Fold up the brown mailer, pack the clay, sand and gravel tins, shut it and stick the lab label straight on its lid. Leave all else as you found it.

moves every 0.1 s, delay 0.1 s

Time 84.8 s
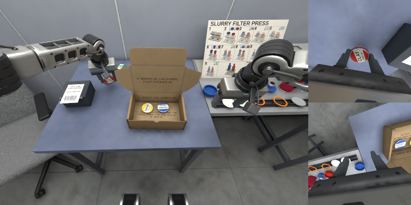C552 R564595323501598518400500502065e621543270 L442616376495598520403500476054e417543301 E500552

hold
L500479495500502500500
L499460488500503500500
L496461475500504500500
L493476461500504500500
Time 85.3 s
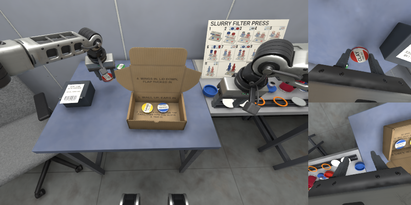C552 R564595323501598518400500502065e621543271 L442605373495598521402500479054e408536298 E500552

L491488453499504500500
L490495450499504500500
L491499449499504500500
L491500449500504500500
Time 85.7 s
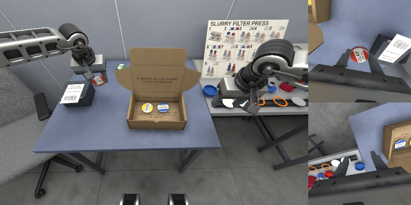C552 R564595323501598518400500502065e621543270 L438600353496598521401500485054e392533286 E500552

L491500448499503500500
L495500450499503500500e477496470
L512500460499504500500e489495486
L531500472499504500500
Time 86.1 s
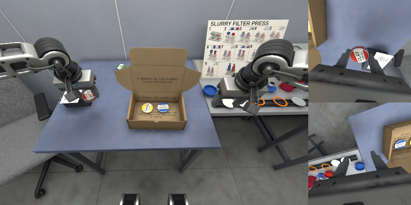C552 R564595323501598518400500502065e621543271 L436600334497598521401500489054e384533275 E500552

L544500485499504500500
L550500495500504500500
L552500498500504500500
L552500499500504499500
